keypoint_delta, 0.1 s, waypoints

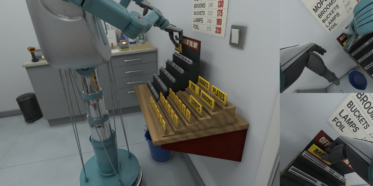R 215 216 1126, 17 99 1, 98 -17 9, 0, tips 15 41 124, 16 56 125, 6 44 66. L 67 82 1262, 0 100 0, -99 0 -16, 96, tips 15 12 123, 21 -106 124, 4 -106 125. Base. Camera 479, -4 42 91, 100 9 0

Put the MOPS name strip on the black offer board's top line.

R500510499500501501500501501t501505499i501495499m500500500 L500500500 B500501500
